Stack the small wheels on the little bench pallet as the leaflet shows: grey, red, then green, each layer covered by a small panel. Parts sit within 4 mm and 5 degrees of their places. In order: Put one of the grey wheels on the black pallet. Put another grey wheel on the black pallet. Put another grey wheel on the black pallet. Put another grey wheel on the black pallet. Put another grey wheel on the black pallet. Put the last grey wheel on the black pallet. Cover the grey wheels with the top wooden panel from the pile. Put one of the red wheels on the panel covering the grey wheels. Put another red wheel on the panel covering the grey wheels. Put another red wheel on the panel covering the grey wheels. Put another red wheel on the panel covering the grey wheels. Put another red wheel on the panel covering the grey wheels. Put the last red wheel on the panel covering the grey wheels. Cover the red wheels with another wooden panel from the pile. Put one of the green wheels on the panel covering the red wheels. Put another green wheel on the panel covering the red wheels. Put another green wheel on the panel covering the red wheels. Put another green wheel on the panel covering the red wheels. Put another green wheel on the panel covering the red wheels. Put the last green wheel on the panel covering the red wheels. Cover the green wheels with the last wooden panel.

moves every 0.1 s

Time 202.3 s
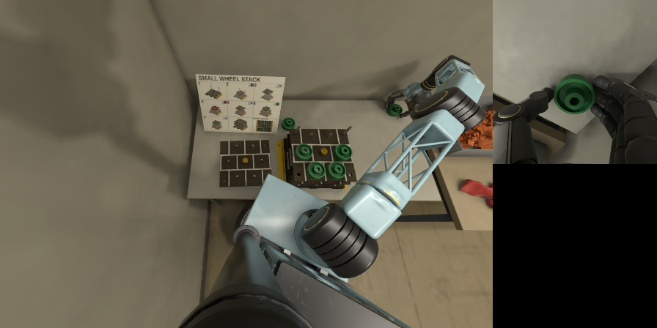C571 R722707408500600500445500584072t500450676i530542678m500545678r470542678e648607325

Rt500506500i500489500r500489500
Rt500507499i500499499m500495499r500499499
Rt500515497i500497498m500487498r500496498
Rt500522495i500494498m500483498r500492497
hold
R499497500t500523495i500491499m500480498r500488498
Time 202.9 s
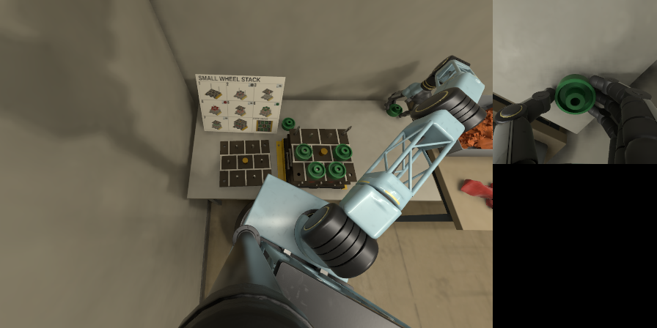C571 R722707408500600500445500584068t500454676i530534677m500546678r470536677e648607325

R499489500
R497478499m500480497
R488469497500501500500i500493498
R477465494500502500500
R468468491500503500500e491439488
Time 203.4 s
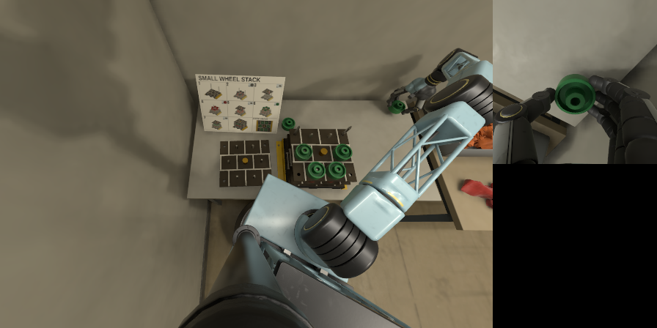C571 R717697406500600500446500584068t500454676i530533678m500545678r470536678e646591323

R461473489500504500500
R456479488500505501500
R453481487499505501500
R451482486499505501500
R451482486500505501500
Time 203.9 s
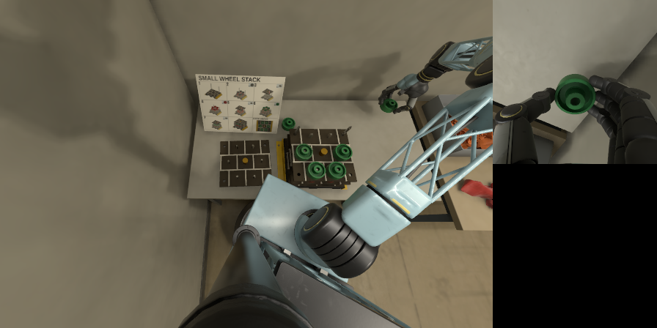C571 R693687400501600500454500589068t500454676i530533677m500545678r470536678e636561317

R451483486500505501500
R451484487499505501500
R451484487499505501500
R452483486499505500500
R451483486499505500500
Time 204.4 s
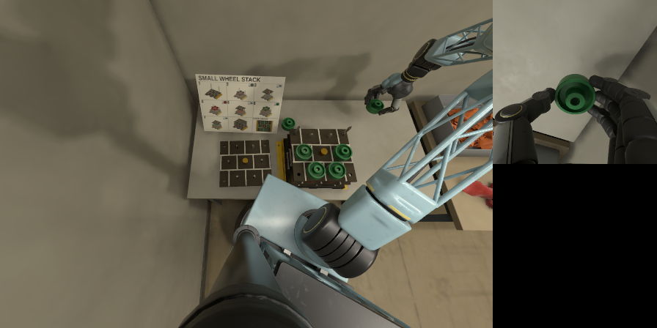C571 R666679392501600500463500593068t500454676i530533677m500545678r470536678e621541312

R451483487500505501500
R451484486500505501500
R451484485499505501500
R451484485499505501500
R452484484499505501500
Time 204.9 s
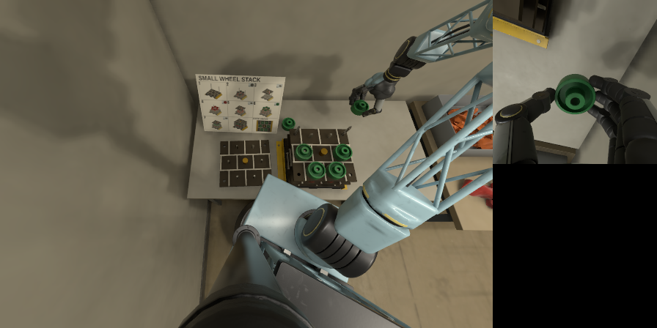C571 R640672384501600500472500596068t500454676i530533677m500545678r470536678e605526305

R454483481499505501500
R454483479499505500500
R455484477500505500500
R456484476500505501500
R458483473499503501500
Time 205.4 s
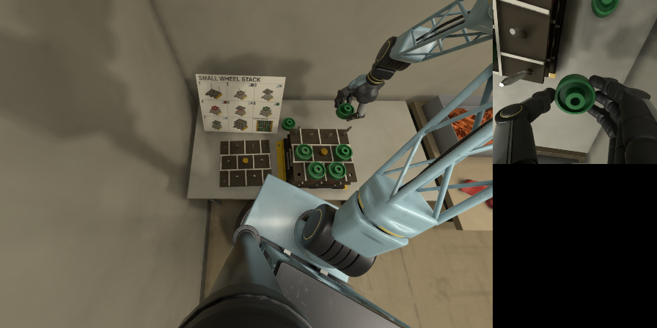C571 R615664372501600501482499598068t500454676i530533677m500545678r470536678e589513295

R458483472
R458484471
R459484470
R459485470
R459486470
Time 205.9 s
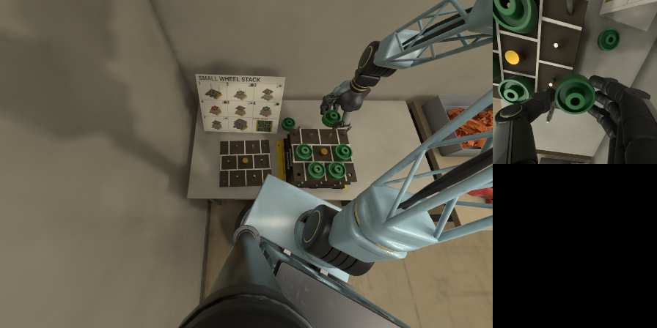C571 R592657356501600501482500598068t500454676i530533677m500545678r470536678e575504279

R460491470
R462498472
R471506479
R484511488
R494510495
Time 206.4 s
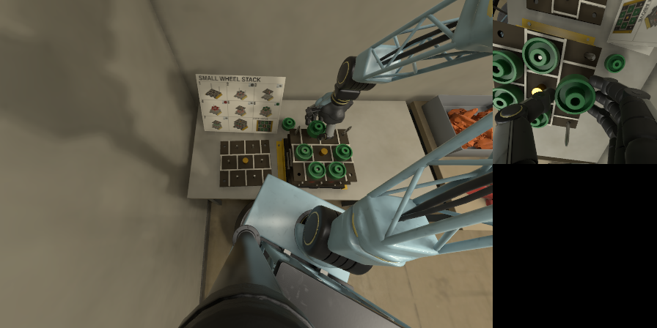C571 R576658344501600500482500598068t500454676i530533677m500545678r470536678e568500271

R498504498
hold
hold
hold
hold
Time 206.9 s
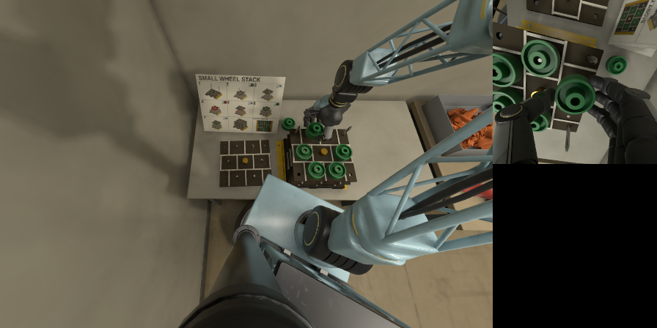C571 R575659343500600500482500598068t500454676i530533677m500545678r470536678e568501272

R501504500501500500500
R501511501
R501515501501500500500
R500515501
R500514499
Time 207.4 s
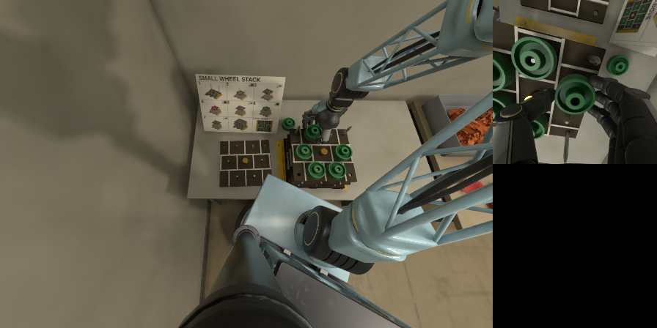C571 R575666344500600501482499598068t500454676i530533677m500545678r470536678e570502277

R500513499
R500509499
R500504499
hold
hold
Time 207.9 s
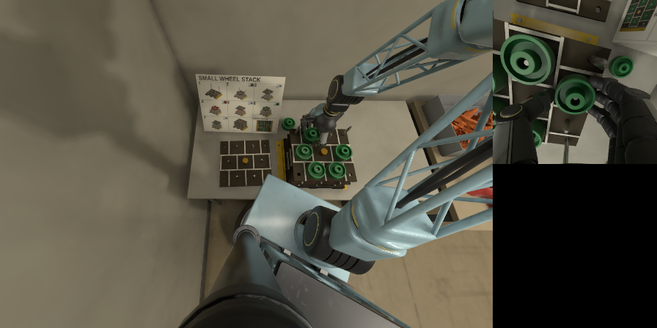C571 R575671344500600501482499598068t500454676i530533677m500545678r470536678e572504282

hold
R500501500t500511498i500496499m500490498r500495499
Rt500501500i500499500m500499500r500499500
Rt500499500i500501500m500501500r500501500
Rr500501500
Rt500499500i500502500m500501500r500501500
Rm500501500r500501500
Rt500496500i500506500m500505500r500506500
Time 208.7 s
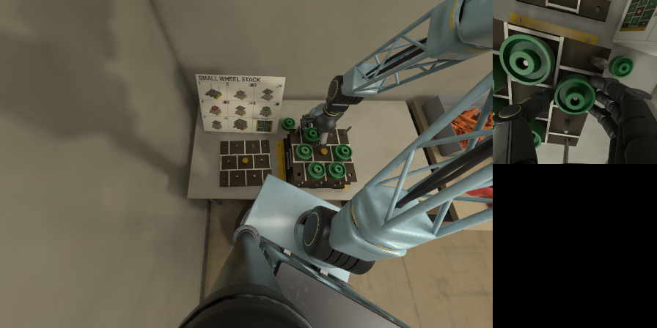C571 R575671344500600501482499598073t500451676i530535678m500548678r470538678e572504282

R500499500t500491500i500515500m500509500r500514500
R500490500499500500500t500489500i500519500m500510500r500519500
R499479502t500488500i500518500m500511500r500516500
R496471511499502500500t500490500i500513500m500509500r500511500
R492471523499503500500t500494500
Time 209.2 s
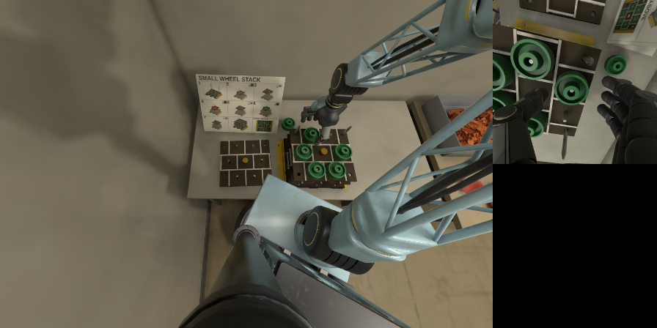C571 R574662347500600500484500599101t500438676i530558678m500562678r470559678e570502277

R487482537499504501500t500498500m500502500
R484496546499505501500m500499500
R483509549500505500500t500501500m500498500
R483518547500505500500
R485527541501506500500m500498500
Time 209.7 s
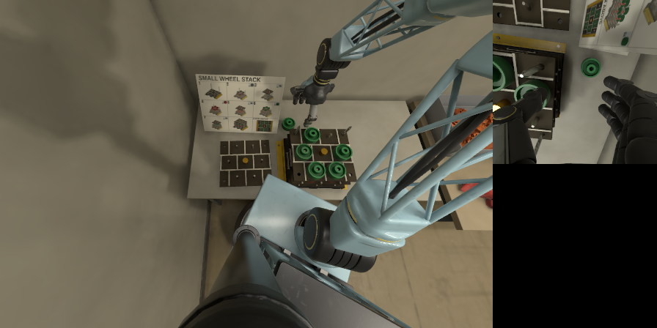C571 R565664371500600499493501600101t500437676i530560678m500562678r470560678e569508292

R487535536501506500500
R490543527501505500500
R493548518501505500500
R496549510502505500500
R499545504502505500500
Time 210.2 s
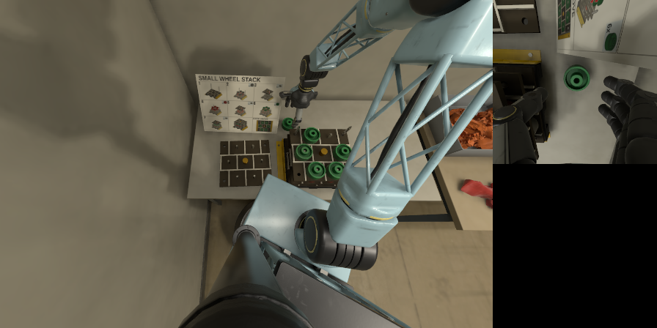C571 R561688382500600499503501600100t500437676i530560678m500561678r470560678e567523316

R500535501501504500500
R500524499501502500500
R501512499501501500500
hold
R501500500
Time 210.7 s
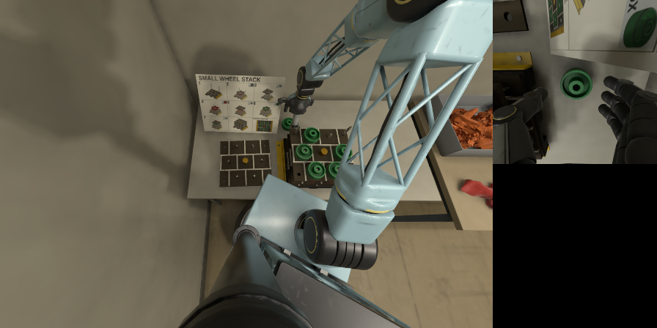C571 R561696383500600500507501600100t500437676i530560678m500561678r470560678e567529323

R500500500
hold
R501500501 B499500500
R502500504 B496500500
R503500507 B493500500
R504499508 B490500500
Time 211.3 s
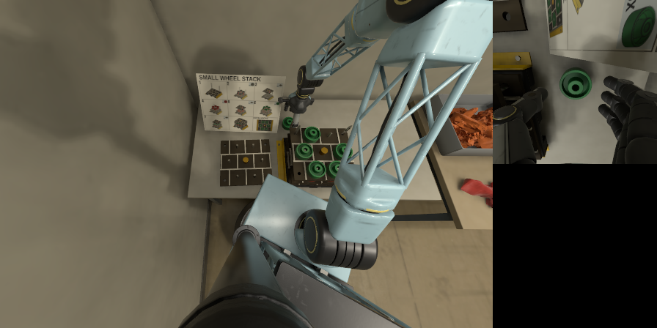C571 R562697384500600500506500600100t500437676i530560678m500561678r470560678e567530324

R506500510 B488500500
R506500511 B487500499
R506500512 B486500499
R507500512 B485500500
R507499512 B486500500
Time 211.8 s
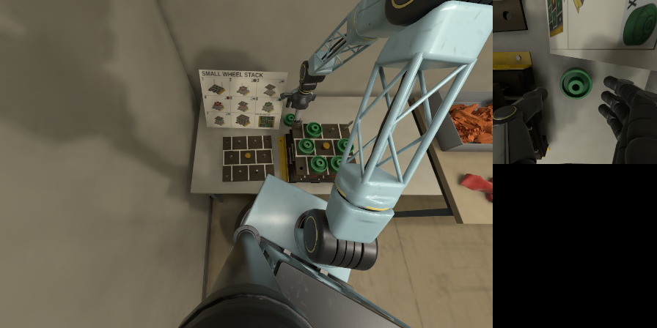C571 R565696391500600500506500600100t500437676i530560678m500561678r470560678e569532326

R506500511 B487500500
R505501511 B488500500
R504500508 B490500500
R503499506 B493500500
R502500504 B496500500
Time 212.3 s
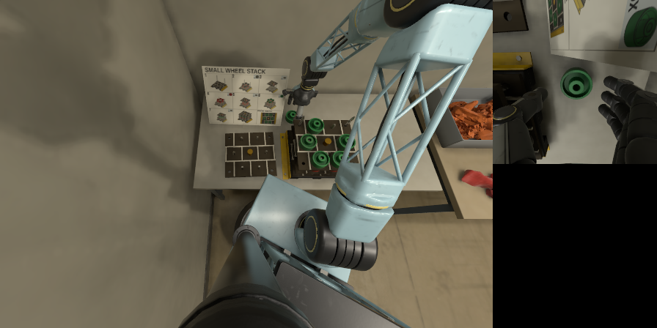C571 R568696396500600500507500600100t500437676i530560678m500561678r470560678e571535328

hold
hold
R498514501i500499500r500499500
R497527502t500504500i500495500m500497500r500496500
R498527502t500508500i500492500m500493500r500493500
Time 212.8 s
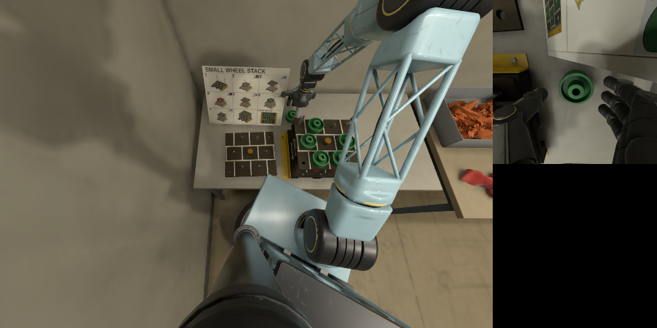C571 R567702396500600499506501600099t500438676i530559678m500560678r470559678e571539332

R500518501t500511500i500489500m500490500r500490500
R500509499t500510500i500489500m500489500r500489500
R500505500t500507500i500488500m500489500r500488500
Rt500506500i500488500m500488500r500488500
Rt500508500i500488500m500488500r500488500
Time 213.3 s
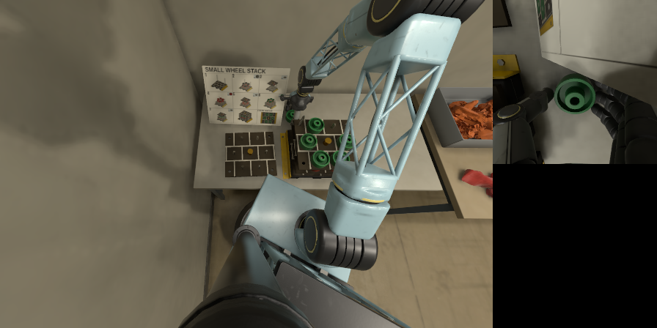C571 R567708397500600500506500600074t500450676i530542678m500546678r470543678e571542335

R500500499t500510500i500488500m500501500r500488500
Rt500504500i500500499m500498499r500499500
Rt500512498i500499499m500492498r500498499
Rt500519496i500495498m500485498r500494498
Rt500522496i500492499m500485498r500491498
R500498500t500523495i500490498m500482497r500489497
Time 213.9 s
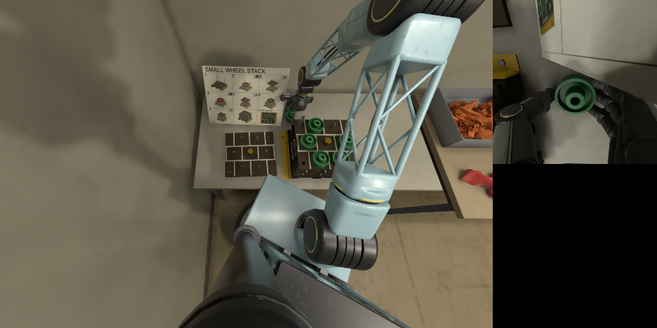C571 R567708396500600500506500600069t500454676i530535677m500546678r470536678e570542335

R500488501t500523495m500481497
R500476501r500489498
R500461500r500490498
R501450499500501500500
R503445497500502500500
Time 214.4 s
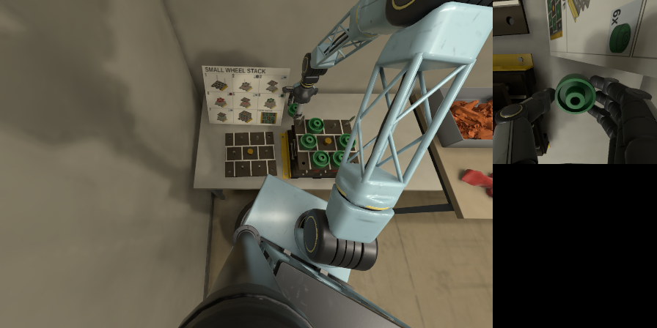C571 R567691396500600500507500600069t500454676i530535677m500546678r470536678e570533327

R506444493500502500500
R512447488500502500500
R518451482
R525458474499502500500
R529464469499502500500
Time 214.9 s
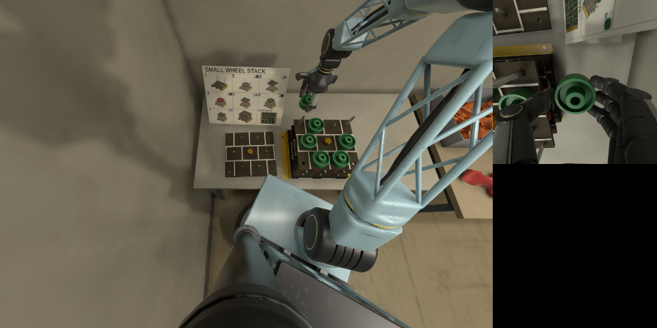C571 R576666386500600500511499599069t500454676i530535677m500546678r470536678e572517307

R533472466499502500500
R535477463499502500500
R537481462499502500500
R537484462500502500500
R536491463500502500500
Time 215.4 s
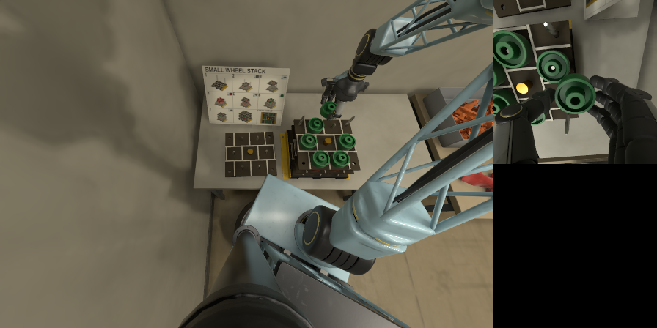C571 R595656367500600501515499599069t500454676i530535677m500546678r470536678e576507287

R532498465499502500500
R523506476499502500500
R512511487
R504508496
R501502499
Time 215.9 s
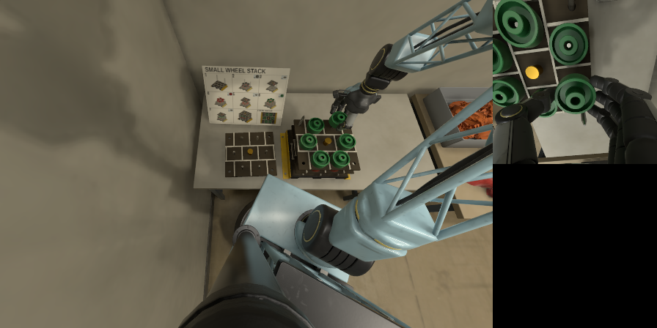C571 R604660357499600500517500599069t500454676i530534677m500546678r470536678e579506283

hold
hold
R499504499
R499510498499500500500
R500515498
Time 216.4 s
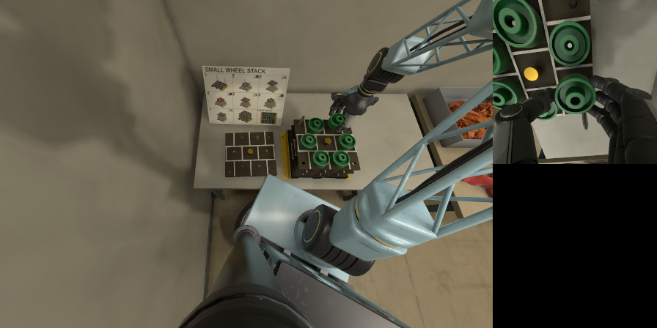C571 R604663357500600499517501599069t500454676i530534677m500546678r470536678e580507285

R500516500
R500514499
R500512499
R500508500
R500504499
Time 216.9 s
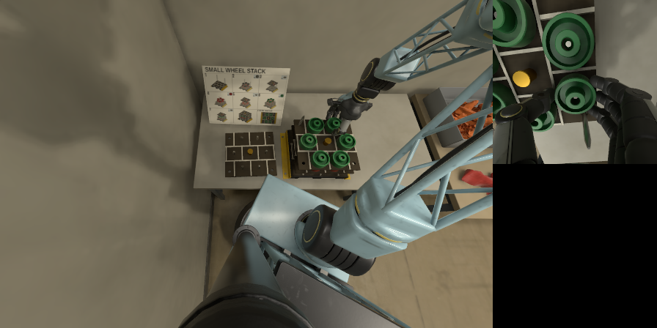C571 R604671357500600499517501599069t500454676i530534677m500546678r470536678e582510291

R500501499
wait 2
R500500500t500517497i500493499m500486498r500493499
R500501500t500506500i500498500m500495500r500498500
Rt500499500i500501500m500501500r500501500
hold
Ri500501500m500501500r500501500
Rt500499500i500501500m500501500r500501500
Rt500498500i500503500m500503500r500503500
